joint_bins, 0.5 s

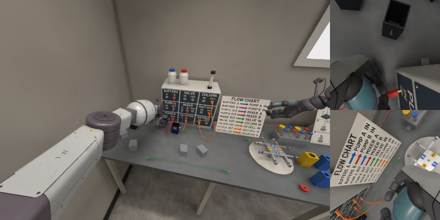R joints 34 69 -1 79 100 -82 94, 669 -615 1142, 39 88 -27, 20 -36 -91, 7, tips 24 39 133, 26 78 136, 8 55 93. L joints 88 2 -105 34 -81 50 -49, 941 -82 843, 28 -75 -60, -3 -63 77, 0, tips 24 -46 134, 28 -64 136, 9 -54 87. Torso joints 541. Base. Camera 152 -6 1536, 81 -6 -58, -7 -100 0

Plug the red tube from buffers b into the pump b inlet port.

128 128 128 128 128 128 128 14 128 128 128 128 128 128 128 128 128 131 134 127 137 127 129 131 0 128 128 128 128 128 128 128 128 128 128 128 128 128
